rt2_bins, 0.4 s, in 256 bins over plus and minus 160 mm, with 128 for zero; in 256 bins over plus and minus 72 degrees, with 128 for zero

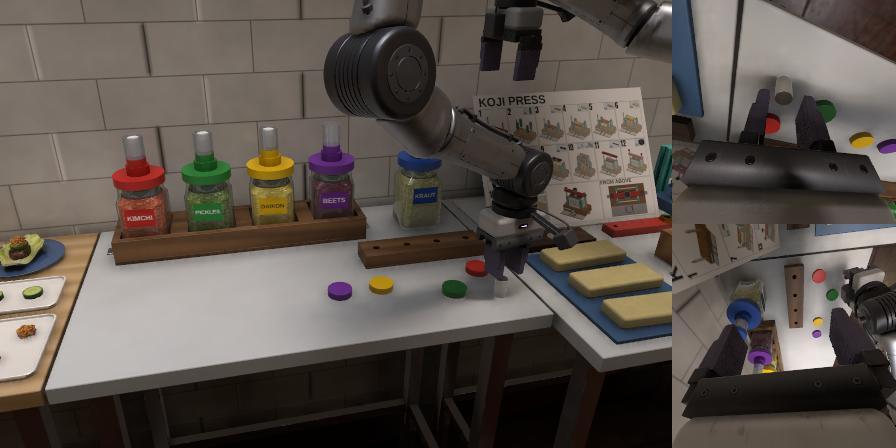R 160 -61 349, -1 1 -100, -98 17 1, 94. L -10 56 59, 0 0 -100, 9 100 0, 32. Base. Camera -560 677 515, 79 -43 -44, -47 -88 0

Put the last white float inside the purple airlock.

0 128 128 128 128 128 128 0 128 128 115 128 128 128 168 128 128 128
